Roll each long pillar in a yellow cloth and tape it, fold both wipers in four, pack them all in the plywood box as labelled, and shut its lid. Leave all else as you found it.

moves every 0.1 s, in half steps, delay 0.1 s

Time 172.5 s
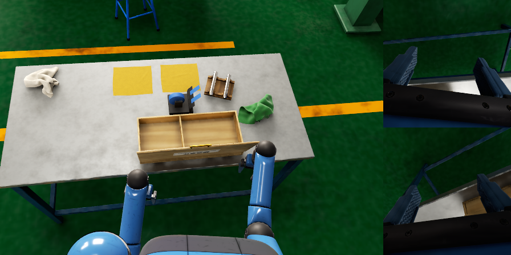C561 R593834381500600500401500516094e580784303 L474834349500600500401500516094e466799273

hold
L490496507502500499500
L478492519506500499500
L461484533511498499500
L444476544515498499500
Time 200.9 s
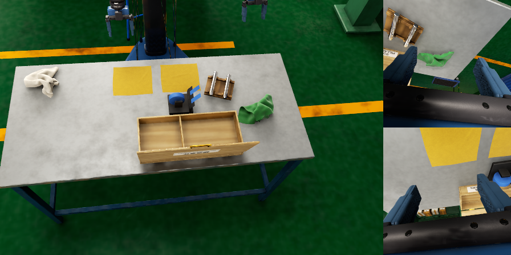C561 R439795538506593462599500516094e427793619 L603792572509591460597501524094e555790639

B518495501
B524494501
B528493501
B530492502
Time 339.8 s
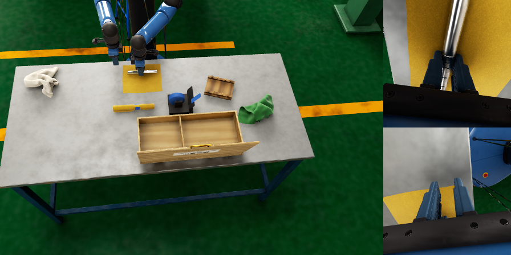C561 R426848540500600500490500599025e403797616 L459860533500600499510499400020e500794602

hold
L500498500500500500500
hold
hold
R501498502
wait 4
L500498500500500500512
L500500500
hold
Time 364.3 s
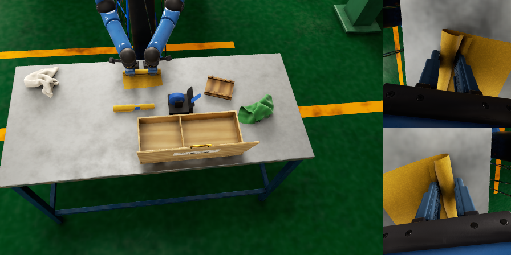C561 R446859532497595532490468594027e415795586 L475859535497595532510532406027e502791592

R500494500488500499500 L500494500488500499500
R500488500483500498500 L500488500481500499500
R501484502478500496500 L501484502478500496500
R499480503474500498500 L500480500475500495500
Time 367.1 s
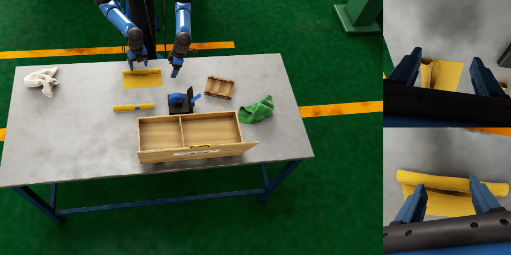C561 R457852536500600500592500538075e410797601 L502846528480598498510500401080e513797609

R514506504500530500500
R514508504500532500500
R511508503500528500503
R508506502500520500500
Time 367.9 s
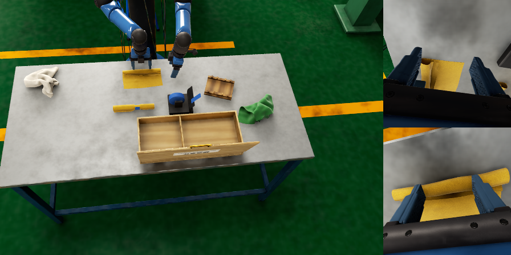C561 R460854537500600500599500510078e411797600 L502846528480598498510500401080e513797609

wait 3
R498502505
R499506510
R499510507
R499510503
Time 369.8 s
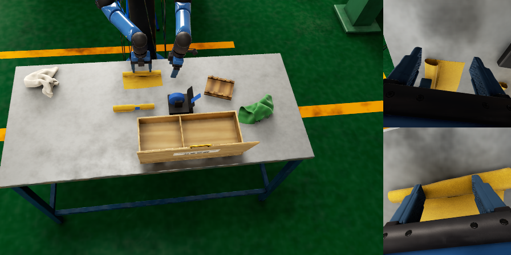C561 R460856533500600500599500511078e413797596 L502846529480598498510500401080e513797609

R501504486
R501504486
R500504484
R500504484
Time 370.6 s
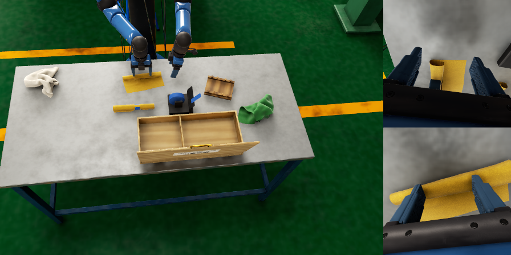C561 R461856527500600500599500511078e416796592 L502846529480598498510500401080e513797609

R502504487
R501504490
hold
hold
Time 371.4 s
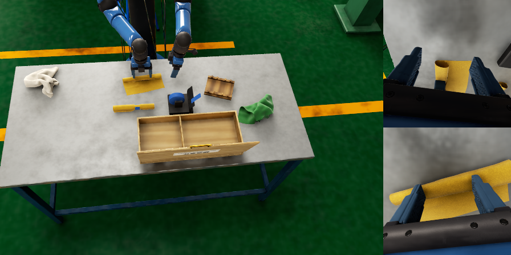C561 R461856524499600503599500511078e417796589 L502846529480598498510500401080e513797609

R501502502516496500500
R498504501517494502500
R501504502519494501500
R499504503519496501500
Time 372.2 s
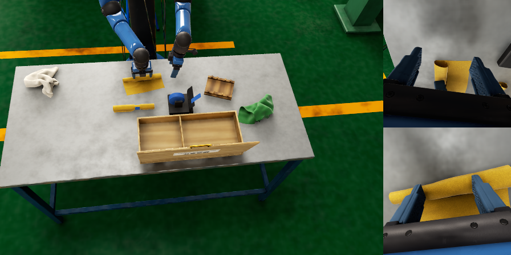C561 R461856524494596527598501518078e424791576 L502846529480598498510500401080e513797609

R502504499516498500500
R500506496512498501500
R501506493
R502506492
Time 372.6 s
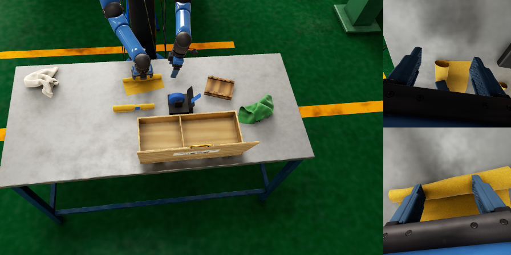C561 R462856523492593535598501520078e427789570 L502846528480598498510500401080e513797609

R501506493
R500504491
R501506490
R501506490
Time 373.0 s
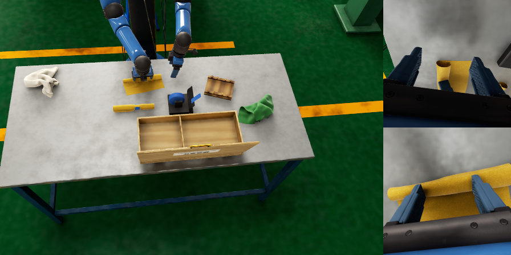C561 R462856521492593535598501520078e428787568 L502846528480598498510500401080e513797609

R501506490
R501506490
R501506490
R501506490
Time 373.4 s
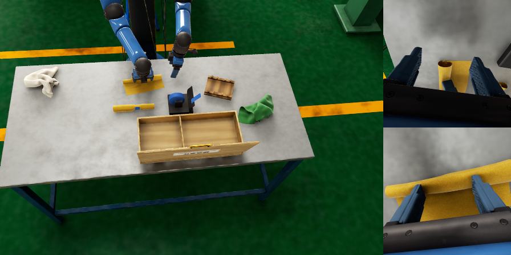C561 R463857518492593535598501520078e429786566 L502846528480598498510500401080e513797609

R501506490
R501506490
R501506490
R501506493
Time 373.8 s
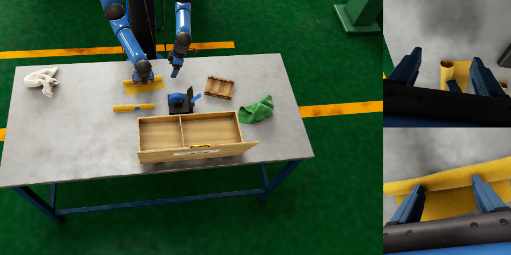C561 R463857516492593535598501520078e430784563 L502846528480598498510500401080e513797609

R500504496
hold
hold
hold
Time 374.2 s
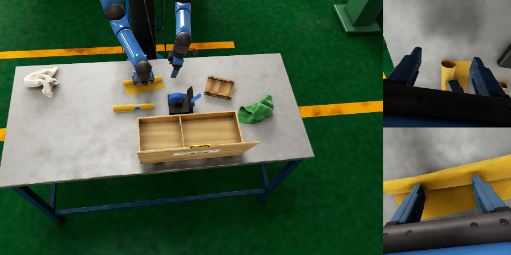C561 R463857515492593535598501520078e430784562 L502846528480598498510500401080e513797609

R499494503
R499484503499500498500
R499484503495500498500
R498488505487500498500
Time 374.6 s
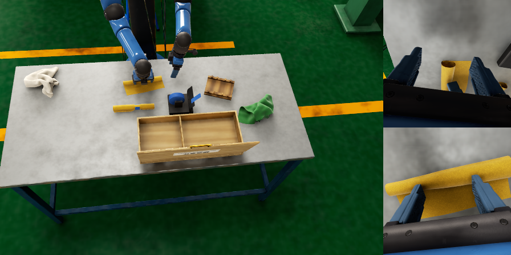C561 R463855515493594534598500520078e429785564 L502846528480598498510500401080e513797609

R499490510482500496500
R499490514477500495500
R498494517475500495500
R498498517475500495500
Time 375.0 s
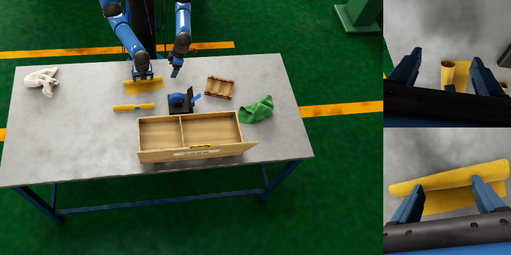C561 R463853518496598517598500520078e424791576 L502846528480598498510500401080e513797609

R498500517478500496500
R496504518480500497500
R497506515485498497500
R499506510489498497500
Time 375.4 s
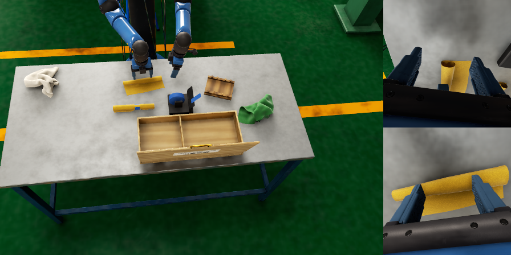C561 R462853522499600502598500520078e418795587 L502846528480598498510500401080e513797609

R500510504
R499514503
R500512500
R500508500
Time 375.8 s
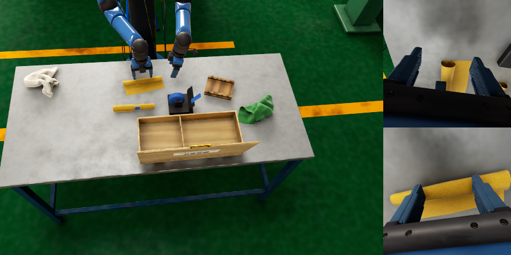C561 R462856522500600500598500520078e417796589 L502846528480598498510500401080e513797609

R501504497 L500500500
R502504495
R501504490
R501504486
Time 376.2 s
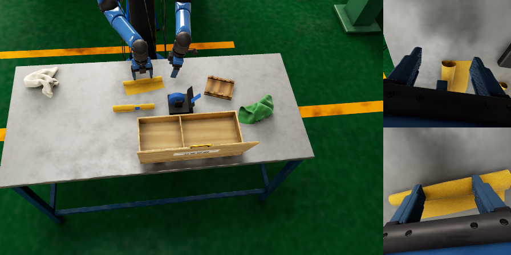C561 R462856521500600500598500520078e418795587 L502846529480598498510500401080e513796609

R502504483
R503504485
R501502486
R501502486
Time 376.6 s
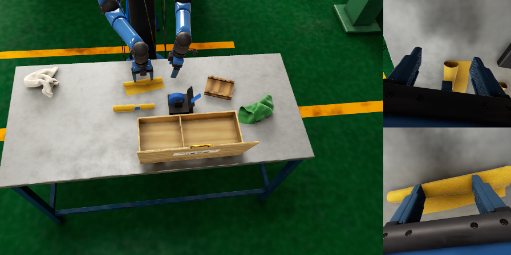C561 R463856518500600500598500520078e420794585 L502846528480598498510500401080e513797609

R502504487
R503504485
R503504485
R503502485
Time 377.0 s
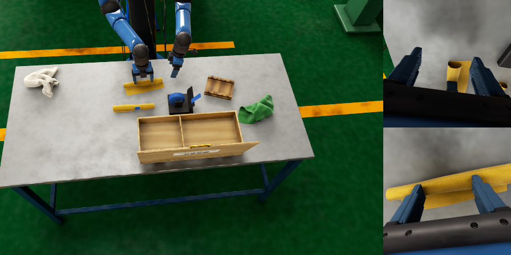C561 R464856515500600500598500520078e421793582 L502846528480598498510500401080e513797609

R503504485
R503504485
R501504486
R501504486
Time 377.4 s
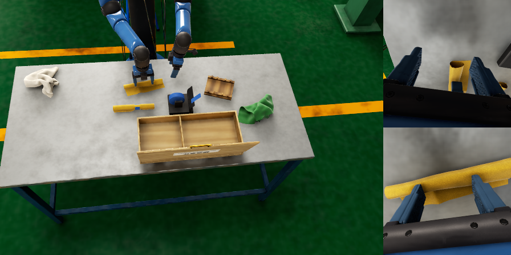C561 R465856511500600500598500520078e423792579 L502846528480598498510500401080e513797609

R501504486
R501504486
R502504487
R501504490
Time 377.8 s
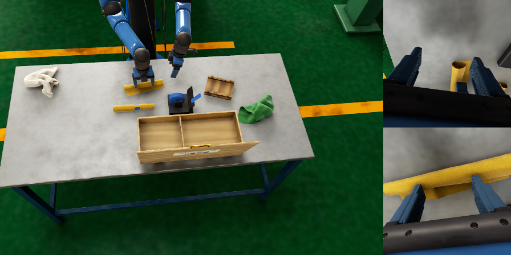C561 R465856508500600500598500520078e424791576 L502846528480598498510500401080e513797609

hold
hold
hold
R499498503
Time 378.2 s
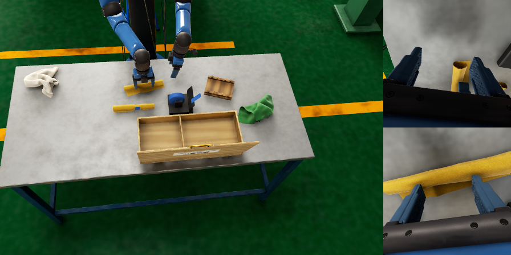C561 R465856508500600500598500520078e424791576 L502846528480598498510500401080e513797609

R499494503
R498490505
R498488508
R497488515
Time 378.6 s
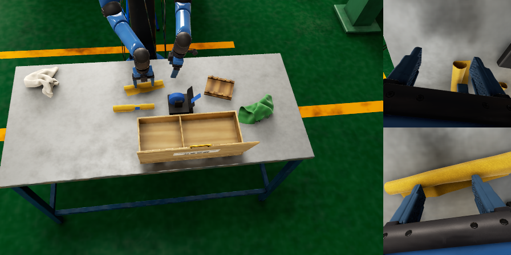C561 R465854509500600500598500520078e423792577 L502846528480598498510500401080e513797609

R495490521500498500500
R495496523
R496500522
R496504518
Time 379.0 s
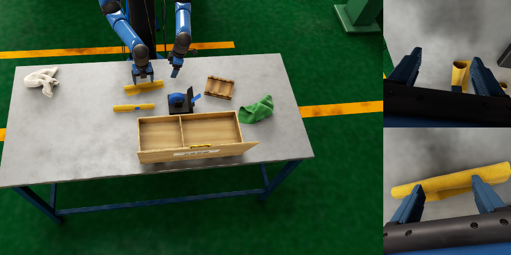C561 R464853513500600500598500521078e421793581 L502846528480598498510500401080e513797609

R496508514500498500500
R499510507
R499512503
R500512500
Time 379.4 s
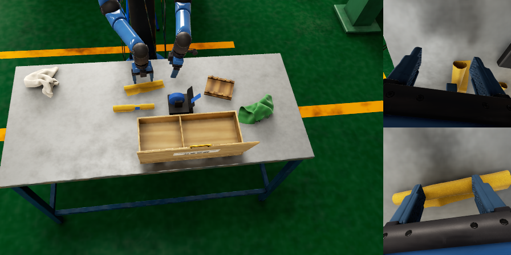C561 R463855515500600500598500522078e421794583 L502846528480598498510500401080e513797609

R500510500
R501504497
R502504495
R503504489
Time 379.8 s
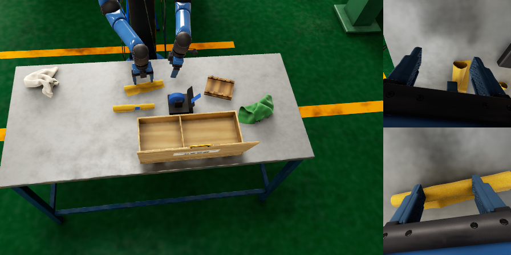C561 R464856515500600500598500522078e421793582 L502846529480598498510500401080e513796609

R503504485
R502504483
R502504483
R503504485
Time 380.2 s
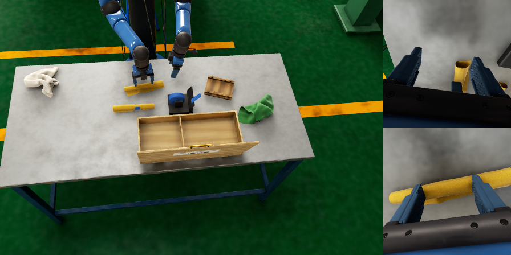C561 R464856511500600500598500522078e422792579 L502846528480598498510500401080e513797609

R501504486
R501504486
R503504485
R502504483
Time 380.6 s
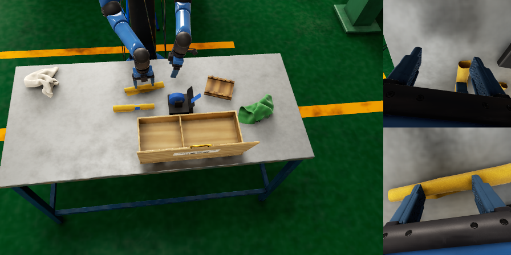C561 R465856508500600500598500522078e424791576 L502846528480598498510500401080e513797609

R502504483
R503504485
R503504485
R503504485
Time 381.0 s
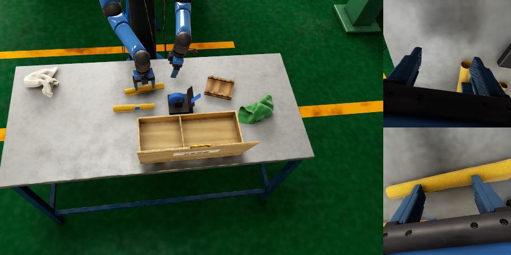C561 R466856504500600500598500522078e425790573 L502846528480598498510500401080e513797609

R501504486
R501504486
R501504490
R502504495
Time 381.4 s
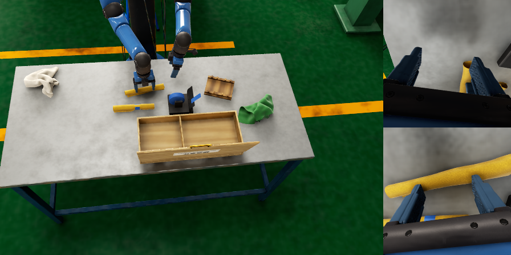C561 R466856502500600500598500522078e427788570 L502846528480598498510500401080e513797609

hold
R499504498
hold
hold
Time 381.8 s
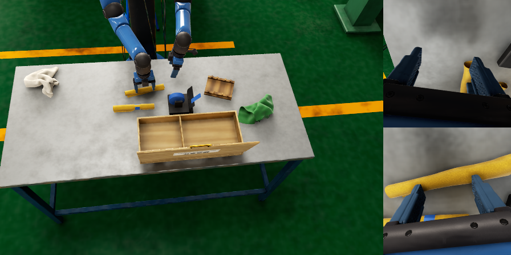C561 R466856502500600500598500522078e427788570 L502846528480598498510500401080e513797609

R499502498e499508503 L499498498e500506500
Re497518504 Le499516498
Re497526504 Le501524497
Re497530504 L500500500e501528497
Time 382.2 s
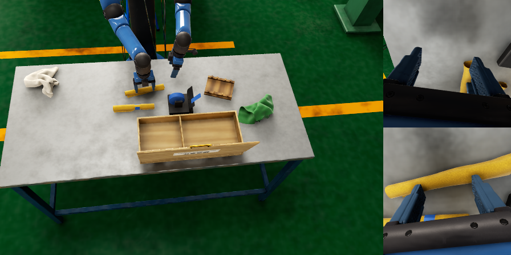C561 R466856502500600500598500522078e426792570 L502846528480598498510500401080e513800609

R500504500e499528503 Le501526497
Re498522501 Le501520497
hold
hold
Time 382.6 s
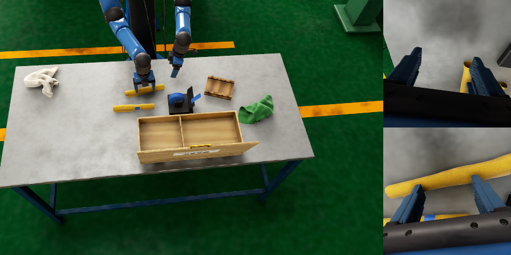C561 R466856502500600500598500522078e426796571 L502846528480598498510500401080e513804608

hold
hold
L502496499498492501497
L503490496499486503494
L506484494498480505500
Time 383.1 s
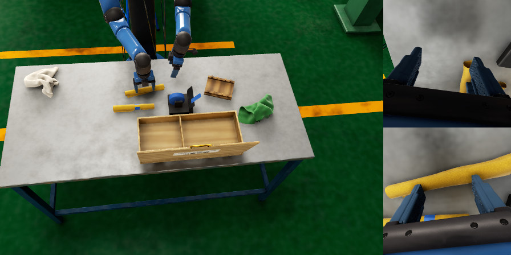C561 R466856502500600500598500522078e426796570 L502845528479598497514500401080e513804608

L509480491497474506491
L512478489497472506500
L516478487498472505496
L517478486499472507500
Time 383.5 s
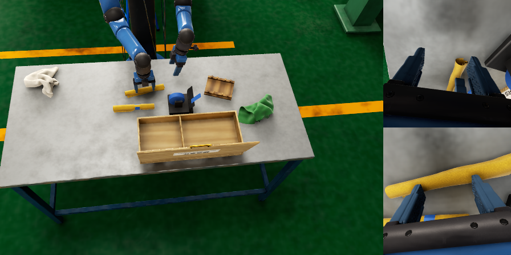C561 R466856502500600500598500522078e426796570 L504841526476597490533499406067e514804609

L518478483497470506496
L518480483497470506500
L520482482497472506496
L521482480498472508500
